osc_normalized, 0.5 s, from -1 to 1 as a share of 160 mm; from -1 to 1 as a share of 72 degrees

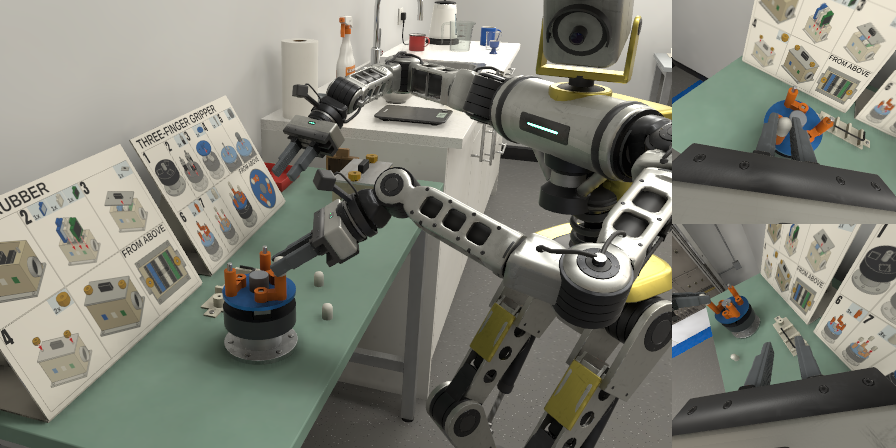R 472 -286 204, 75 33 -57, 39 -92 0, 30. L 594 -4 161, 75 -36 -55, -43 -90 0, 18. Base. Camera 907 828 603, -40 -83 -39, -90 43 1

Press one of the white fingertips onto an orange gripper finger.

[0.000, 0.000, 0.000, 0.000, 0.000, 0.000, 0.45, 0.003, 0.001, 0.015, 0.000, 0.000, 0.000, 0.99, 0.000, 0.000, 0.000]
